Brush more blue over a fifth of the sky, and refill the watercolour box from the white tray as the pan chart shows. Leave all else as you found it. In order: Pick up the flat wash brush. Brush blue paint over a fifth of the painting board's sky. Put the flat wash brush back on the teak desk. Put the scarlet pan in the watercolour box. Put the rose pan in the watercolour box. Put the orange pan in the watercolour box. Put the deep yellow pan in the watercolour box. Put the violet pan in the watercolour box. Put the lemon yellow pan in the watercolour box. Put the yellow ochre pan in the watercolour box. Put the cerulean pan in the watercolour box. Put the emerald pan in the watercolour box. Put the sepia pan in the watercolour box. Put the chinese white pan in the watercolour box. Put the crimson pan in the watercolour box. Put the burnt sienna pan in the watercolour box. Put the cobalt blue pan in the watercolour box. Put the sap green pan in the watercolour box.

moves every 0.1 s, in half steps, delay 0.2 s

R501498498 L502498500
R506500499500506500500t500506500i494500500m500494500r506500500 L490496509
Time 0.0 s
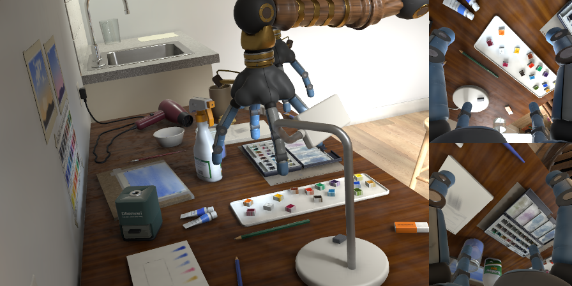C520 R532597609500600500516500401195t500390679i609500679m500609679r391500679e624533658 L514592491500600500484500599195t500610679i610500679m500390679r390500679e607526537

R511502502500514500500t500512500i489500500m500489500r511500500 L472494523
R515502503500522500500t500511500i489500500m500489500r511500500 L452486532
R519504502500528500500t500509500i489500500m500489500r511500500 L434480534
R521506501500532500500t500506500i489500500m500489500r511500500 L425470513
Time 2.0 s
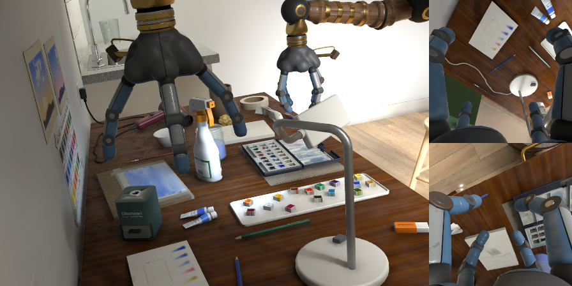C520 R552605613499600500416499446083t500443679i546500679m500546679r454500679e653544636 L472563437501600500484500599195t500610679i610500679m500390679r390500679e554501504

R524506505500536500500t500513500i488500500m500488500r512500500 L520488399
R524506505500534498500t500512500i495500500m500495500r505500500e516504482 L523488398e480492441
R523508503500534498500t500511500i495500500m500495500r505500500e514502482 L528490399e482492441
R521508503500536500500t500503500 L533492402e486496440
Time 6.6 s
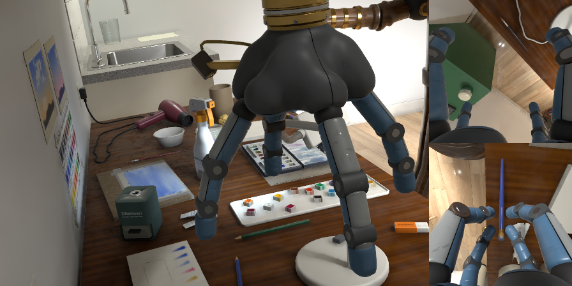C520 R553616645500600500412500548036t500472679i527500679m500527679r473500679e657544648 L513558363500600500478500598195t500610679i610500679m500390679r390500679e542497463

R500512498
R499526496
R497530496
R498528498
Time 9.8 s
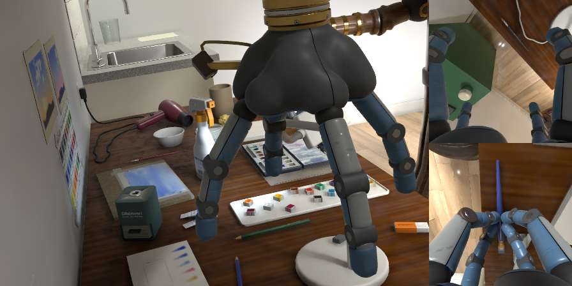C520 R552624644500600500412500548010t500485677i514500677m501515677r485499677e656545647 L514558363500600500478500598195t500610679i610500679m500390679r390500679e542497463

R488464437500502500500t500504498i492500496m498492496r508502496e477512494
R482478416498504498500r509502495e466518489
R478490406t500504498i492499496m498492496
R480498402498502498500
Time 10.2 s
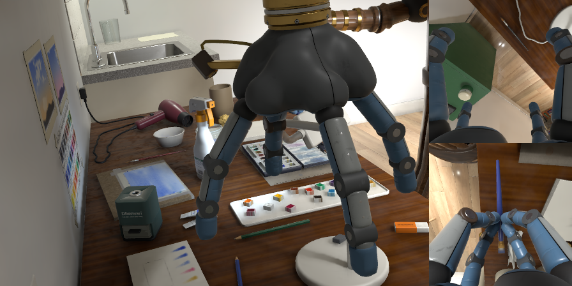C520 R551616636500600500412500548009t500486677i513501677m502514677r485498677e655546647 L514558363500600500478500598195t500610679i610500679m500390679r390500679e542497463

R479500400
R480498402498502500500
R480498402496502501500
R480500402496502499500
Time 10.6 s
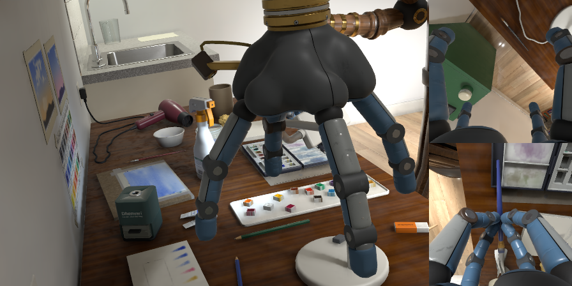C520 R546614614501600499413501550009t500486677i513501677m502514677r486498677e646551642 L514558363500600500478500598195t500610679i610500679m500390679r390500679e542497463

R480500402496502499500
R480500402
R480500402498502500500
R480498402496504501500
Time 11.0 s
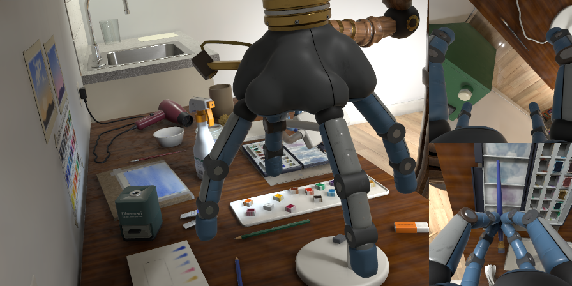C520 R541615591501600497414502551009t500486677i513501677m502514677r486498677e636555635 L514558363500600500478500598195t500610679i610500679m500390679r390500679e542497463

R480498402
R480500402496502501500
R480500402
R480500406496502499500
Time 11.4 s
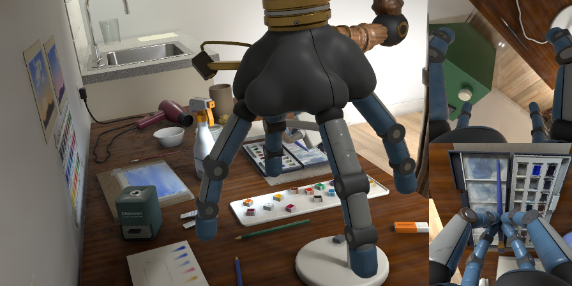C520 R537615569501600496415503553009t500486677i513501677m502514677r486498677e624559627 L514558363500600500478500598195t500610679i610500679m500390679r390500679e542497463

R484502417
R487508431496502501500
R491514455
R496518478
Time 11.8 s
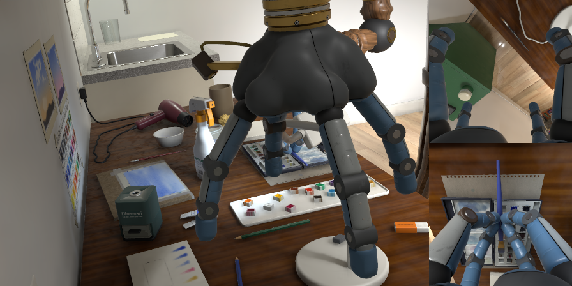C520 R533615547502600495416504554009t500486677i513501677m502514677r486498677e612560617 L514558363500600500478500598195t500610679i610500679m500390679r390500679e542497463

R501512492
hold
hold
hold
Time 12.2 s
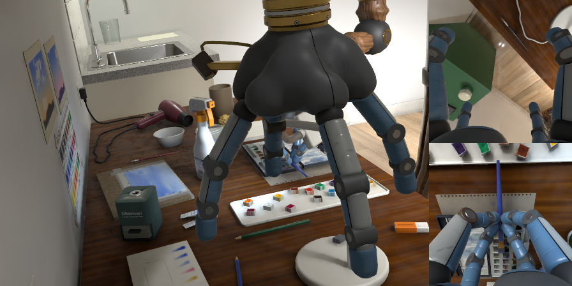C520 R531619540501600494417505555009t500486677i513501677m502514677r486498677e608560614 L514558363500600500478500598195t500610679i610500679m500390679r390500679e542497463

hold
hold
R501498504
R499498504
hold
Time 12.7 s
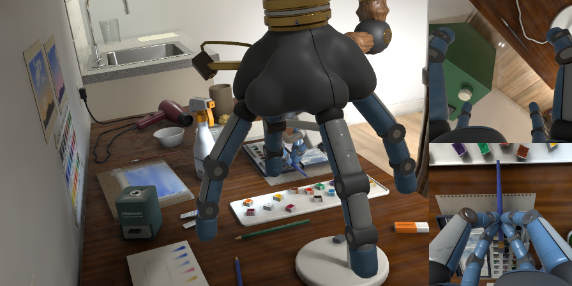C520 R531619540501600493416505555009t500486677i513501677m502514677r486498677e608560614 L514558363500600500478500598195t500610679i610500679m500390679r390500679e542497463

hold
hold
R503500504500502500500
R503502508500506500500
R501506508
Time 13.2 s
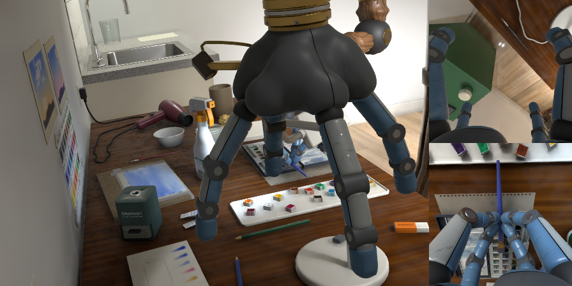C520 R531619540501600493417505555009t500486677i513501677m502514677r486498677e608560614 L514558363500600500478500598195t500610679i610500679m500390679r390500679e542497463

R501508506500502500500
R503508504500502500500
R503506504
hold
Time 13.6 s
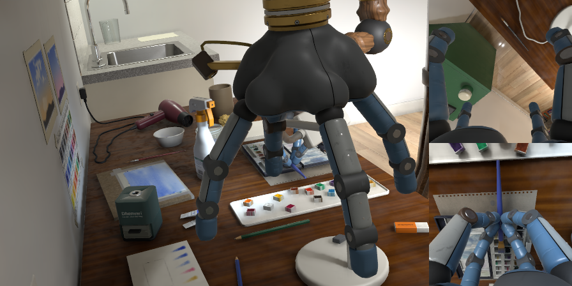C520 R531620541501600494418505557009t500486677i513501677m502514677r486498677e609560615 L514558363500600500478500598195t500610679i610500679m500390679r390500679e542497463

R500502502
hold
hold
Ri493499496r508503496
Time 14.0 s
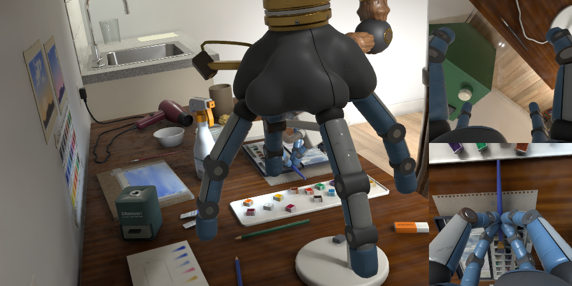C520 R531621542501600494418505558008t500486677i513501677m502514677r486497677e609560615 L514558363500600500478500598195t500610679i610500679m500390679r390500679e542497463

Rt500499499i498499497m498498497r503503497
Rt500492501i508499500m498508500r493503500
Rt500486502i515499502m498514502r486503502
Rt500487503i515499503m498515503r485502503
Rm500510502r490500502
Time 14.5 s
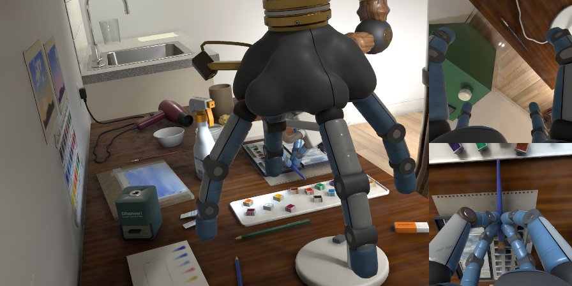C520 R531621542501600494418505558011t500484676i514501676m502515676r485498676e609560615 L514558363500600500478500598195t500610679i610500679m500390679r390500679e542497463

Rm500504501
Rr499500500
hold
hold
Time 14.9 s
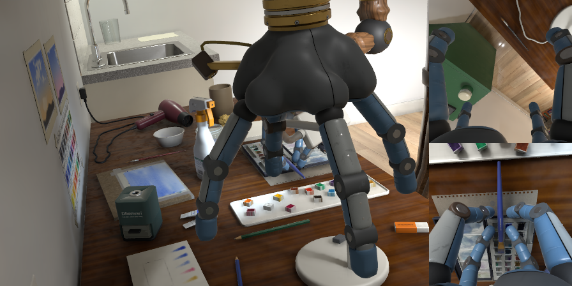C520 R531621542501600494418505558038t500471679i529500679m500529679r471500679e609560615 L514558363500600500478500598195t500610679i610500679m500390679r390500679e542497463

R502498500
R504498489
R506496477502498502500
R507496468502496502500
R507496466502496500500
R507494470502496500500
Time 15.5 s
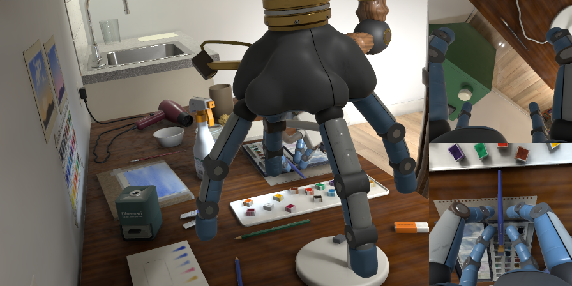C520 R532621538501600495418503557038t500471679i529500679m500529679r471500679e608560614 L514558363500600500478500598195t500610679i610500679m500390679r390500679e542497463

R506496477
R506502487
R504508497
R502508502
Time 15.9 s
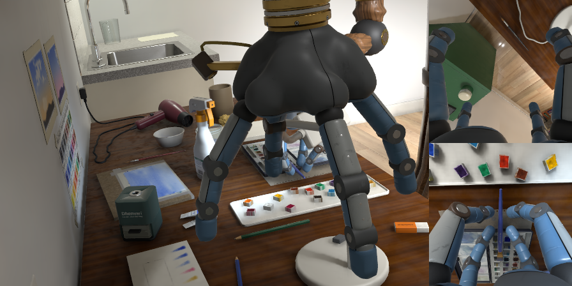C520 R533620531501600496417503555038t500471679i529500679m500529679r471500679e605560610 L514558363500600500478500598195t500610679i610500679m500390679r390500679e542497463

R500506502
R500504502
hold
hold
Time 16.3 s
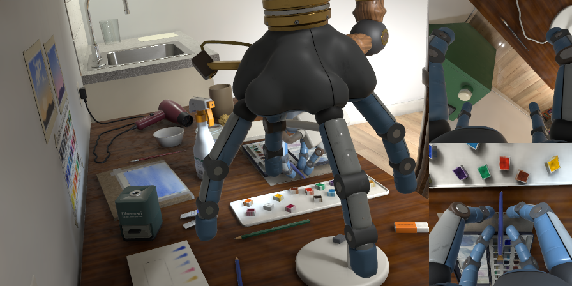C520 R533622531501600496417503555038t500471679i529500679m500529679r471500679e604560610 L514558363500600500478500598195t500610679i610500679m500390679r390500679e542497463

hold
Rt500506499i495500500m500495500r505500500
hold
Rt500506500i495500500m500495500r505500500
Rt500504500i495500500m500494500r505500500
Rt500504500i495500500m500494500r505500500
